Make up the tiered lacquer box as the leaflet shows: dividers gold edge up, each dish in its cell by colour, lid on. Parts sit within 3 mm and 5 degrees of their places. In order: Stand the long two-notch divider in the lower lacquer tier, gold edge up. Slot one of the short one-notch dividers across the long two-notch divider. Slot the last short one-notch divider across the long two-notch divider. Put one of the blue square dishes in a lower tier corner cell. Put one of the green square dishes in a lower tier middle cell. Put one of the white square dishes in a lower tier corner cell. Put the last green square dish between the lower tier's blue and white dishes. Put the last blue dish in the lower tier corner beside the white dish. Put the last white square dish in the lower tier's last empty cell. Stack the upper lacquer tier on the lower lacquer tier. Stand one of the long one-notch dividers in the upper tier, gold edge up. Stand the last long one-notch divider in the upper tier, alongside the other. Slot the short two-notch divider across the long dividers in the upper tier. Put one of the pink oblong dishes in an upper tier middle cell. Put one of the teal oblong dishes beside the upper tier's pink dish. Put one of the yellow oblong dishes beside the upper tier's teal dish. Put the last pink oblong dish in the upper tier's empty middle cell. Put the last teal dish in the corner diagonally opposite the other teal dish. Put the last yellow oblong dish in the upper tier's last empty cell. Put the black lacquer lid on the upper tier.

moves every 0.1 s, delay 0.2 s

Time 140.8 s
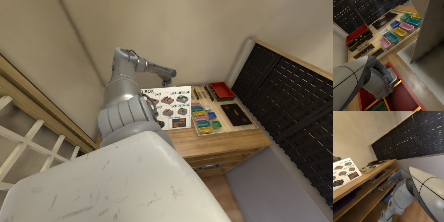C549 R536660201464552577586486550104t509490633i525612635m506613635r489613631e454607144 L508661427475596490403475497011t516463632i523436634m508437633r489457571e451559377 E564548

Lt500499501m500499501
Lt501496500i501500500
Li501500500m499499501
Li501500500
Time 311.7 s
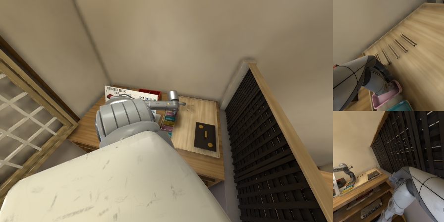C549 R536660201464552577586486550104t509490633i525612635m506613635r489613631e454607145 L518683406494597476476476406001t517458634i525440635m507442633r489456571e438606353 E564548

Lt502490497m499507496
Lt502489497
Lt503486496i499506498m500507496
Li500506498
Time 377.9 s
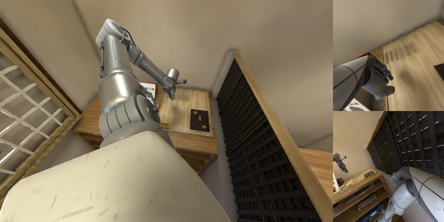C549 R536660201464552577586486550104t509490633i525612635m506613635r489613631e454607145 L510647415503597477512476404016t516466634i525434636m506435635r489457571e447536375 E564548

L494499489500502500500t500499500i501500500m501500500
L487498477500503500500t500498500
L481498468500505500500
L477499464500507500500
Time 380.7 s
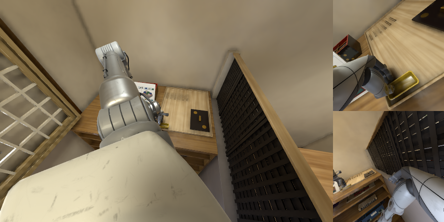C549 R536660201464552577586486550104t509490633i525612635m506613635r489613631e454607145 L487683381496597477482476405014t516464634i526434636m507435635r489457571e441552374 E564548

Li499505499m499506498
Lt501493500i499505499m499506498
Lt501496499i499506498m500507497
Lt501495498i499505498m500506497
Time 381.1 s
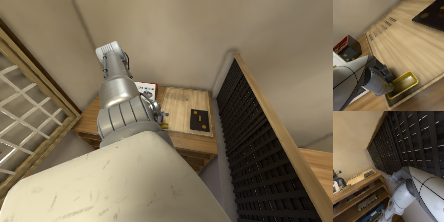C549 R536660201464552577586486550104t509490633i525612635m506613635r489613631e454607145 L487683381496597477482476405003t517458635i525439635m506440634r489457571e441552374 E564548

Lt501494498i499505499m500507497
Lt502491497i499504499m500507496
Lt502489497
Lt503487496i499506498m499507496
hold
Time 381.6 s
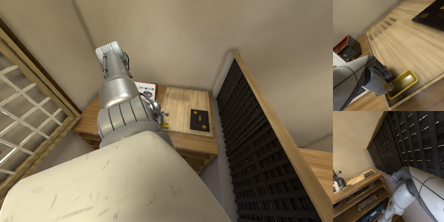C549 R536660201464552577586486550104t509490633i525612635m506613635r489613631e454607145 L487683381496597477482476405000t517458634i524442634m507443633r489457571e441552374 E564548

Lt503486495i499507497
hold
hold
L500492499
L500485499
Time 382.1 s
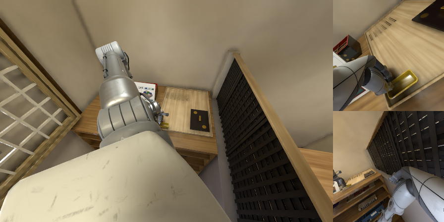C549 R536660201464552577586486550104t509490633i525612635m506613635r489613631e454607145 L487683381496597477482476405000t517458634i525443634m506443633r489457571e441552374 E564548

L500480499
L501478499
L501485499
hold
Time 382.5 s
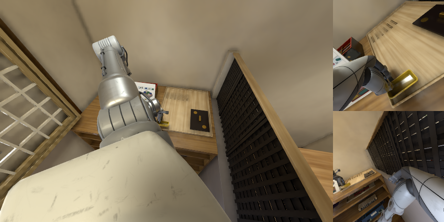C549 R536660201464552577586486550104t509490633i525612635m506613635r489613631e454607145 L487675381496597477482477405000t517458634i525443634m506444632r489457571e440545373 E564548

hold
hold
hold
L501487499500499503500
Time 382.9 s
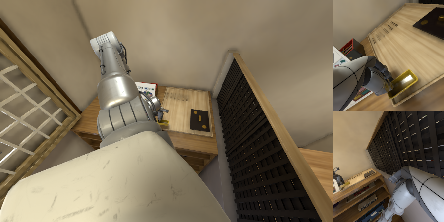C549 R536660201464552577586486550104t509490633i525612635m506613635r489613631e454607145 L486674381496597477482476405000t517458634i525443634m506444632r489457571e440543373 E564548

L502474500500498506500
L503465502501497508500
L504459505501497511500
L505456513501496513500
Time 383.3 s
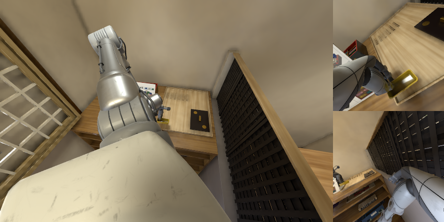C549 R536660201464552577586486550104t509490633i525612635m506613635r489613631e454607144 L487665382489597477486476404000t517458634i525443634m506444632r489457571e441536372 E564548

L506457520500495514500
L507467530500495515500
L509479540500496515500
L511490543499496514500
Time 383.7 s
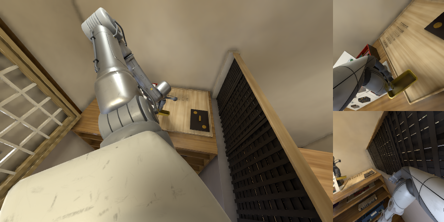C549 R536660201464552577586486550104t509490633i525612635m506613635r489613631e454607145 L488648391472593477498475403000t517458634i525443634m506444632r489457571e443527371 E564548

L511498540499496512500
L509503533500497510500
L506505525501498508500
L503504513501499505500
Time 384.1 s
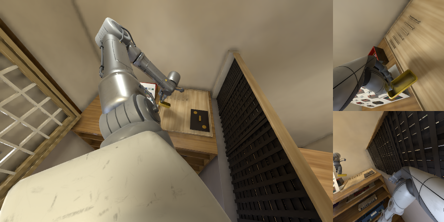C549 R536660201464552577586486550104t509490633i525612635m506613635r489613631e453607144 L492646408458586473508474404000t517458634i525443634m506444632r489457571e449538375 E564548

L501501504
L500499500
hold
B501501500
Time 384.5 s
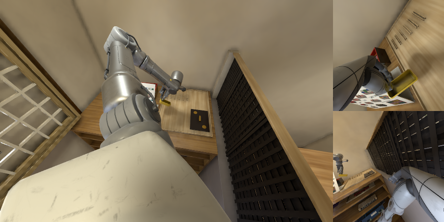C549 R536660201464552577586486550104t509490633i525612635m506613635r489613631e453607144 L492647412454584473510475404000t517458634i525443634m506444632r489457571e451542377 E564548

B505507502
B514518507
B523530511
B529538513
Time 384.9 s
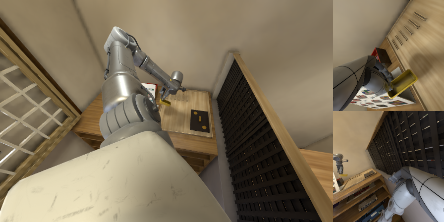C548 R536660202464552578586485550104t509490633i525612635m506613635r489613631e454607147 L492646413454585474510476404000t517458634i525443634m506444632r489457571e452542380 E564548

B531540514
B530538513
B524531511
B515519507
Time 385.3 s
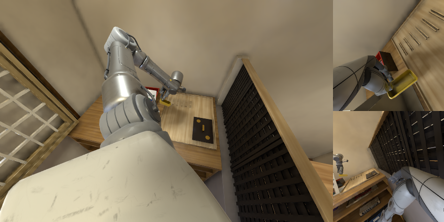C549 R536659200464553577586486550104t509490633i525612635m506613635r489613631e453607143 L492648411454584473510474404000t517458634i525443634m506444632r489457571e451542375 E564548

B506507503
hold
hold
hold
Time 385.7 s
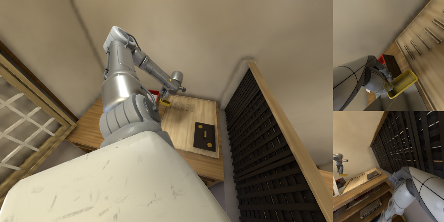C549 R536660199464552577586486550104t509490633i525612635m506613635r489613631e454607143 L492647411454585473510475404000t517458634i525443634m506444632r489457571e451541376 E564548

hold
hold
hold
hold
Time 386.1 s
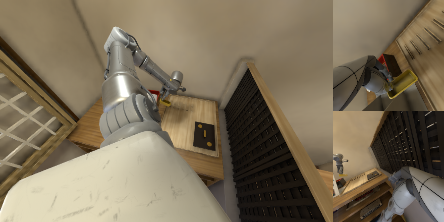C549 R536660201464552577586486550104t509490633i525612635m506613635r489613631e453607144 L492648412454585473510475404000t517458634i525443634m506444632r489457571e451542376 E564548

R500500497 L495494506500501500500
L490492517500503500500
L485494527500504500500
L482496533501505500500
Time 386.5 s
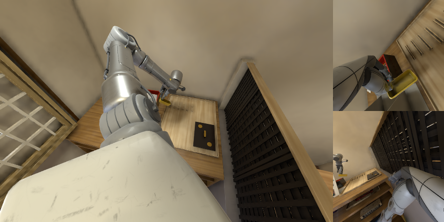C549 R536660201464552577586486550104t509490633i525612635m506613635r489613631e453607145 L490646416453584474508475404000t517458634i525443634m506444632r489457571e451541377 E564548

L479497538501506499500
L478497540501507499500
L477497540501508500500
L478498540501508500500
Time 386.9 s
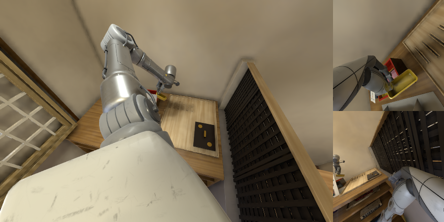C549 R536660201464552577586486550104t509490633i525612635m506613635r489613631e454607144 L481645432452585478500474403000t517458634i525443634m506444632r489457571e449540376 E564548

L479499539501507499500
L480500536501506499500
L482500532501505500500
L485501527501505500500
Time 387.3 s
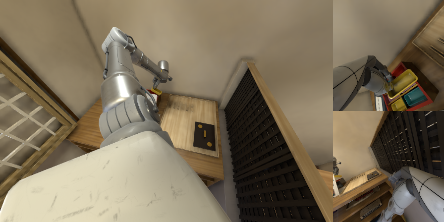C549 R536660201464552577586486550104t509490633i525612635m506613635r489613631e454607144 L472645450450585482490474404000t517458634i525443634m506444632r489457571e450543376 E564548

L490505518
L494508510502502500500
L498506504
hold
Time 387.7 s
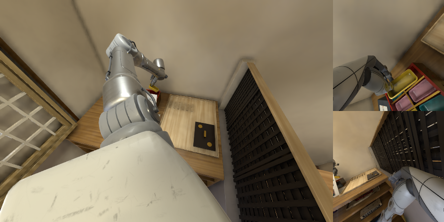C549 R536660201464552577586486550104t509490633i525612635m506613635r489613631e454607144 L467648459449585485485475404000t517458634i525443634m506444632r489457571e452549377 E564548

hold
L500499498
L499499499
L499500500500499501500
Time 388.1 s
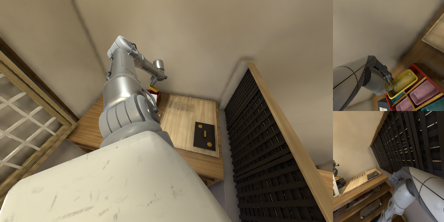C549 R536660201464552577586486550104t509490633i525612635m506613635r489613631e454607144 L467649460449585486485476404000t517458634i525443634m506444632r489457571e452549377 E564548

L498503501499498502500
L499509501
L500514500
L500519498
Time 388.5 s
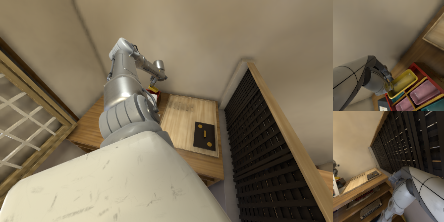C549 R536660201464552577586486550104t509490633i525612635m506613635r489613631e454607144 L466651460448584485487474404000t517458634i525443634m506444632r489457571e454553378 E564548

L500521498e507517501
L500519499e508514500
L500513499
L500506499
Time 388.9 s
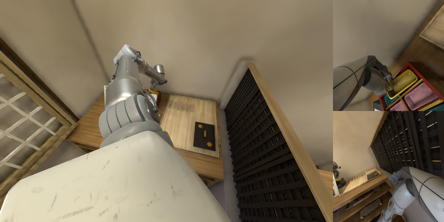C549 R536660201464552577586486550104t509490633i525612635m506613635r489613631e454607144 L466660460448584484487474404000t517458634i525443634m506444632r489457571e457559378 E564548

L500501498
L500501498t501496499i499504499m500503499
Lt501494499m500505498
Lt499504499i500496500m500496500
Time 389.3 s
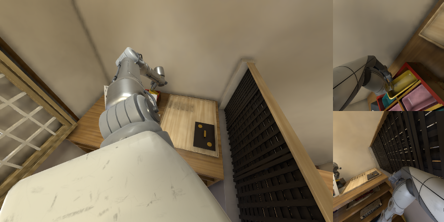C549 R536660201464552577586486550104t509490633i525612635m506613635r489613631e454607145 L466661461448584485487475404000t517458634i525444634m506444632r489457571e457561379 E564548

Li499496501m500496500
Li499496500
Lt500504498m500495501
Lt499505499m500494501
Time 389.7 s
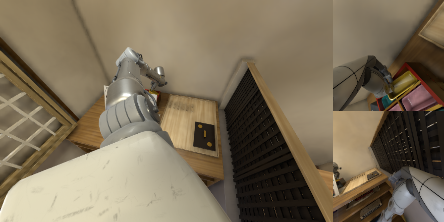C549 R536660201464552577586486550104t509490633i525612635m506613635r489613631e454607145 L467662461448584485487475404004t516463634i523444633m506441632r489457571e457561379 E564548

Lt500503501i502496501m500495502
Lt500500501i502495501
Lt500498501i502494502
Li502493503
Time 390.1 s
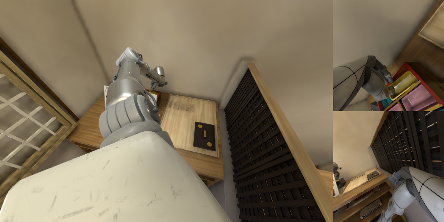C549 R536660201464552577586486550104t509490633i525612635m506613635r489613631e454607145 L466662460448584485487475404011t516466634i524443632m506435634r489457571e457561378 E564548

hold
Li502493502
Li501493502
hold
L501499499i500493502
L501493499i500493502
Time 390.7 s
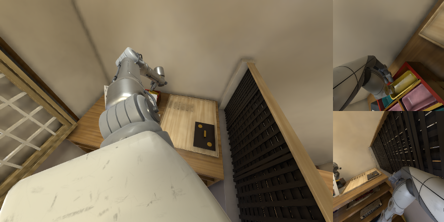C549 R536660201464552577586486550104t509490633i525612635m506613635r489613631e454607145 L466661461448584485487475404010t516465634i524442632m506435635r489457571e457561379 E564548

L500486499i500492502
L500479499i500494502
L500475499i500499501
L500475499
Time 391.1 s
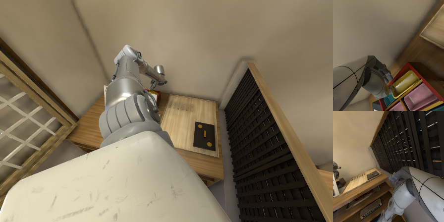C549 R536660201464552577586486550104t509490633i525612635m506613635r489613631e454607144 L466657460448584485487475404015t516465634i524433635m506435635r489457571e455556378 E564548

L500478499m500500501
L500487499i500501500
L500495499
hold
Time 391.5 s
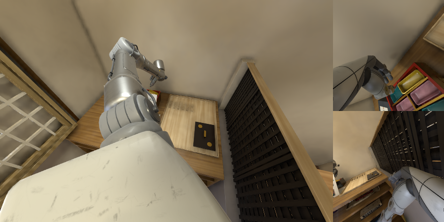C549 R536660201464552577586486550104t509490633i525612635m506613635r489613631e454607145 L466648461448584485487475404014t516465634i524434635m506435635r489457571e453550378 E564548

hold
Lt501495501i500497500m501505499
Lt503483494i499496500m500507497
Lt503483494i499492502m500507497
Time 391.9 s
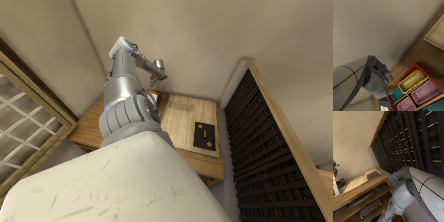C549 R536660201464552577586486550104t509490633i525612635m506613635r489613631e454607144 L466648460448584485487475404013t516464634i524434635m506436635r489457571e453550378 E564548

Lt503483493i499492501m499507496
Lt503484491i499492501m499507496
Lt503484491i500492501m500507496
Lt503485490i500492501m500507496
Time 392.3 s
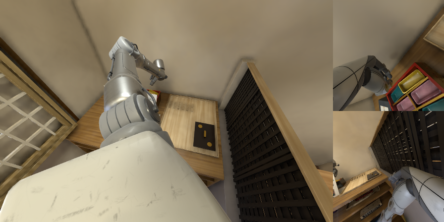C549 R536660201464552577586486550104t509490633i525612635m506613635r489613631e454607144 L466648460448584485487475404000t520443627i523424636m506445631r489457571e453550378 E564548

Lt503488492i500492501m500506496
Lt502490493i500492500m500506495
Lt502492495i500492500m500506495
Lt502493496i501492500m499506496
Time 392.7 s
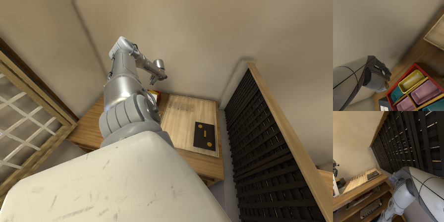C549 R536660201464552577586486550104t509490633i525612635m506613635r489613631e454607144 L466648460448584485487475404000t524426616i523414638m506453626r489457571e453550378 E564548

Li500492499m499506495
L500499498500499500500i501492499
L500499498500492498500i500492499
L499498498499485496500m500501498
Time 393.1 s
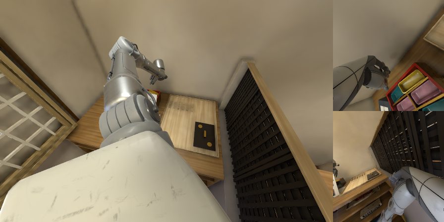C549 R536660201464552577586486550104t509490633i525612635m506613635r489613631e454607144 L466648460448584484488474404000t525420612i524403637m505460620r489457571e453550378 E564548

L499498497498482495500t500499499i500495500m500501498
L500499497499482495500t501498497i500496500m500501498
L499499497499482495500t501498496i501496500m500501498
L498498497499482495500t500500499i501494499m500500498
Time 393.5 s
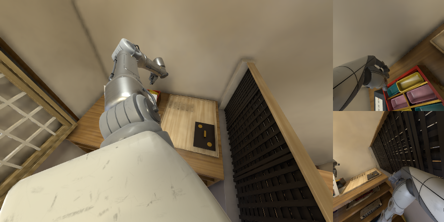C549 R536660201464552577586486550104t509490633i525612635m506613635r489613631e454607144 L466648459460587471510473404000t526418611i524396637m505461618r489457571e456553378 E564548

L499498496500482495500i501493498m500500498
L499499496500482495500t500502501i500492498m500500498
L498499497500482495500i500496498m500501497
L498499497501483495500i500496498
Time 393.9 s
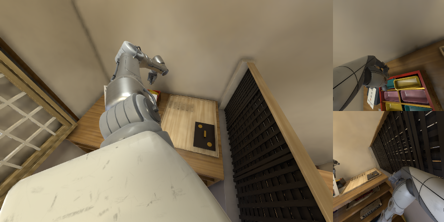C549 R536660201464552577586486550104t509490633i525612635m506613635r489613631e454607144 L466648458477589461534470411000t526418609i525389635m505461615r489457571e458555379 E564548

L498499496501483496500i500499500m500501498
L498499496501482496500t500500499i500503501m500500497
L499499496502482495500i500503501m500500498
L498499496502482495500i500499500m500500498
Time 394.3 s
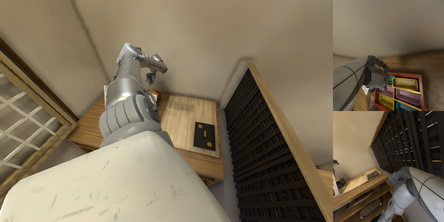C549 R536660201464552577586486550104t509490633i525612635m506613635r489613631e454607144 L466649457494591458554468422000t526419609i525386634m505462612r489457571e459557379 E564548

L497499496502482496500t500499499i500499500m500501497e501500500
L498500496503482496500e501498501
L499501496503482496500t500499499i500498500
L499501496503482496500m500500498
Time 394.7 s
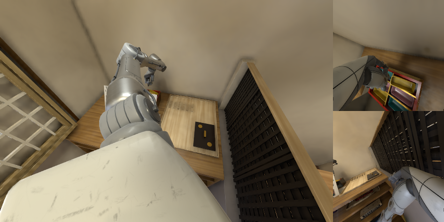C549 R536660201464552577586486550104t509490633i525612635m506613635r489613631e454607144 L466649456512592463571466439000t526419608i525387635m505463608r489457571e458556379 E564548

L498501496503482496500t500500499m500500498
L498501497504482497500m500500498
L498501497504483497500t500500499m500500498
L499501497504483497500t500499499m500500498
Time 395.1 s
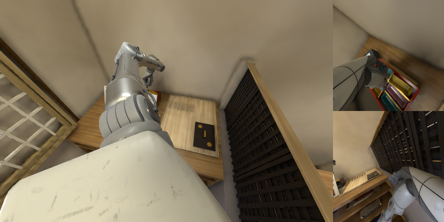C549 R536660201464552577586486550104t509490633i525612635m506613635r489613631e454607144 L466651455526593473584464459000t526418607i525385634m505463606r489457571e456555378 E564548

L499502497504482497500t500499499m500500498
L499502496504482497500t500499499
L499502497505482498500
L499501497504483498500t500500499
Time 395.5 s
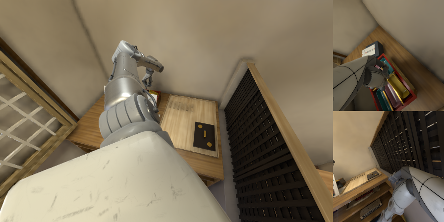C549 R536660201464552577586486550104t509490633i525612635m506613635r489613631e454607144 L466652455535592485590462477000t526418606i525385634m505462604r489457571e455554378 E564548

L500500497502490499500
L501499498501497500500t500500499
Lt500499499
L500499499t500499499
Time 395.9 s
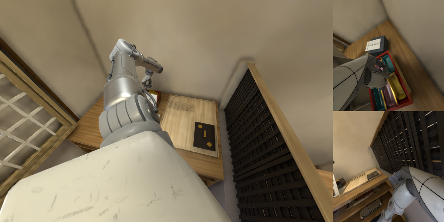C549 R536660201464552577586486550104t509490633i525612635m506613635r489613631e454607144 L466653455539592497592461494000t526418605i525385634m505462604r489457571e453552378 E564548

L500500499t500499499
L500506498
L500512498500501500500t500500499
L500516499
